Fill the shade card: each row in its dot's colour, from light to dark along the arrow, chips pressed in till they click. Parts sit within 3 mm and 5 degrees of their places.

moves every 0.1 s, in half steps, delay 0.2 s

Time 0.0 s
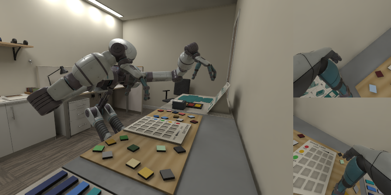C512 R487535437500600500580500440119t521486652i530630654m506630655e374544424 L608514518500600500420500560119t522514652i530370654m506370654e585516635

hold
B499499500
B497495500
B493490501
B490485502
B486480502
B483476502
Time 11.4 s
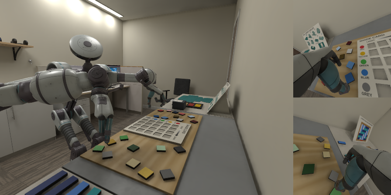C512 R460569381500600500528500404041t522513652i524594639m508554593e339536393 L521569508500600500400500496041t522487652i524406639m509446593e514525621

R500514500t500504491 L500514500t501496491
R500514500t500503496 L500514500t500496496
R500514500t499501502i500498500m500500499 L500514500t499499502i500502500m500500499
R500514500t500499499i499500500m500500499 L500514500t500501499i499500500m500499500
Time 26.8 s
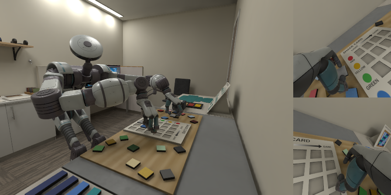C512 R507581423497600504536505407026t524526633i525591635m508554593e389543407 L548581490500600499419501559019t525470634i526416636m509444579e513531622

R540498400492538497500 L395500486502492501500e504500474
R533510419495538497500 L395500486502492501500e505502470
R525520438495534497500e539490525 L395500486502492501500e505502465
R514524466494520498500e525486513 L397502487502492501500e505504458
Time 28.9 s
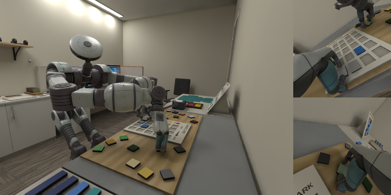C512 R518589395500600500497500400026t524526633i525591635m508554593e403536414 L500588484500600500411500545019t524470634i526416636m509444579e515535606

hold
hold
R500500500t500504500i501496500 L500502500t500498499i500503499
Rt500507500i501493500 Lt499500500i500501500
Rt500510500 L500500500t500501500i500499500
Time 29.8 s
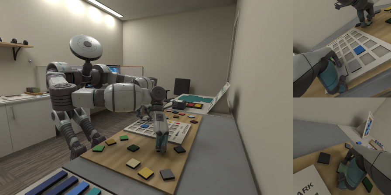C512 R518589395500600500496500400018t524531634i525586636m508554593e403536414 L500586484500600500411500545021t524471634i526415636m509444579e515535606

Rm500499496 L465490530506500513500i499496499m500502509e500488514
Rt501504499i501496499m500500496 L471514527m500500509e499500513
Rm500500496 L488534511502500504500m500499506
Rt501505499i501495499m500500496 L500540500
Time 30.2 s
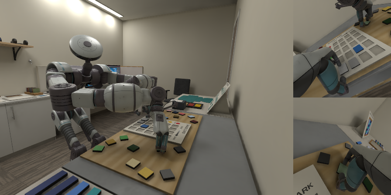C512 R518590395500600500496500400019t524530633i525584635m508553588e403537414 L494584489493600503411492545026t524475634i525409635m509446589e515533608

R501498498t500505498i501494498m500500496 L501534498m500500502
R501486498i501493498m500500496 L497532501i499498503
R502474501500498500500t500506498m500500496 L497522501i499497504
R503466514500490500500 L497492501i499496505
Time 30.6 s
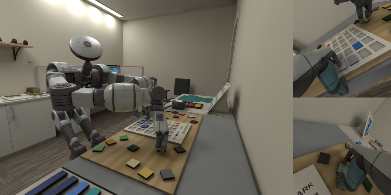C512 R518589395500600500497500400018t525530634i526584635m508554583e403536414 L495588489494600502411494545026t524475634i525412631m509446592e515535609

R505468529502480501500m500501498 L499462502i499496506
R506474551502472501500 L513458513503500502500i499496504e501472513
R505480567500468500500m500502499 L529472533502498501500i500500499e498474537
R506488580501468498500 L548488552501496498500i500502498
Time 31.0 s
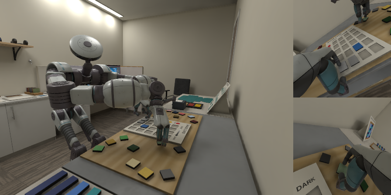C512 R518582401500600500509500400019t525530634i526584635m508554580e401533412 L495583490493600503411492545028t524475634i524407637m509446593e515532609

R507496583501468498500 L561498565499496497500
R508500584502468501500 L569500570498496499500
R507502583502468501500 L570500573498494499500e479494596
R507500583502468501500 L572500574499494497500e477488592
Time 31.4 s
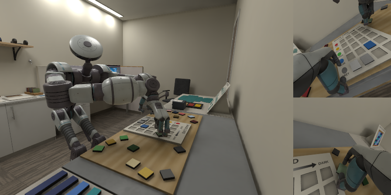C512 R520580416500600499530499404019t525530634i526584635m508556579e399533411 L505581500494600503410493543027t524475634i525409635m509446593e514531620

R505500581503468499500 L570500576499496497500e473490587
R507502583503468499500 L570500576499496497500e471494583
R508500581502468501500 L572500574499496497500e469494578
R507500583500468500500 L572500574499494497500e468494572
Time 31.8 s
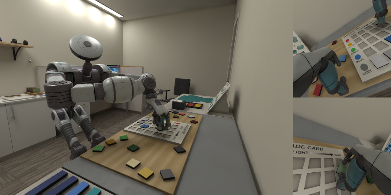C512 R521580435500600500553500415019t525530634i526584635m508556579e400533412 L522581518495600502408495539027t524475634i525409635m509446593e507529643

R507500583501468498500 L572500574498494496500e467494567
R507500583503468499500 L572500574498496496500e465494566
R508500581502468501500 L570500576499496497500e466494561
R509500579502468501500 L570500573499496497500e467494555
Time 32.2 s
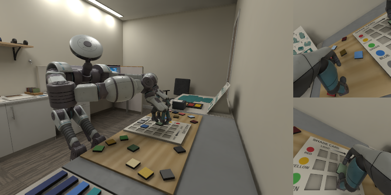C512 R523581453500600500572500430019t525530634i526584635m508556579e402534413 L537581533497600501407497536027t524475634i525409635m509446593e500528658

R507504575502470501500 L565502570499496497500e470496547
R504506562503472499500 L553512555499496497500e475498539
R503512544501474498500 L538520541498496496500
R501518524501484498500 L521524523
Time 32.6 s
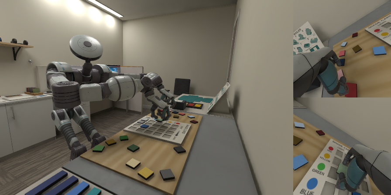C512 R524581468500600500585500448019t525530634i526584635m508556579e406534416 L550582547499600500406499534027t524475634i525409635m509446593e494527668

R502518508 L509518508501498498500
R502512501502498501500 L502510501
hold
L500500500
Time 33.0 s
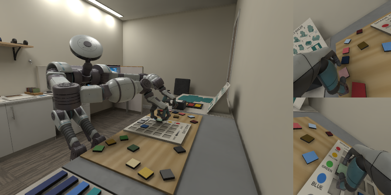C512 R524584471500600500589500454019t525530634i526584635m508556579e406536416 L553586550500600500405500532027t524475634i525409635m509446593e493528670

L500500500
R498500499 L500502500
R497506498500502500500 L503508499
R497512498 L503516499
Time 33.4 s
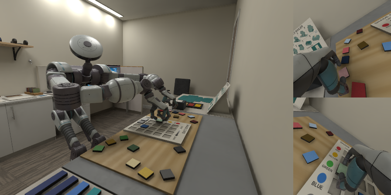C512 R524584471500600500589500454019t525530634i526584635m508556579e406536416 L553586550500600500405500532027t524475634i525409635m509446593e493528670

R498512499 L503520499
R500510500 L500518500
R500508500 L500512500
R500510500 L500508500
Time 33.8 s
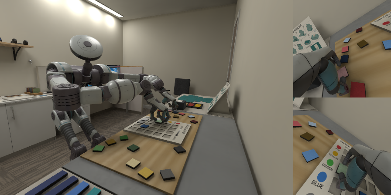C512 R524586471500600500589500454019t525530634i526584635m508556579e405537416 L554589550500600500405500532027t524475634i525409635m509446593e493529669

hold
hold
hold
Rt500503499i500497499 Lt500496500i501504500
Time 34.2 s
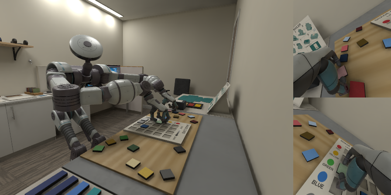C512 R524587471500600500589500454019t525530634i526584635m508556579e405537416 L554590550500600500405500532027t524475634i525409635m509446593e493529669

R498502499t500501500i500499500 Lt500492500i501507500
R498500499t500499500i500501500 Lt500489500i501505500
R500496500 Lt500494500i501505500
R500484500501500503500t500498500i500502500 Lt500503499i500502499
R497472501504500505500t500498500i500502500m500500501 L500502500t500502498i500504498m500500498
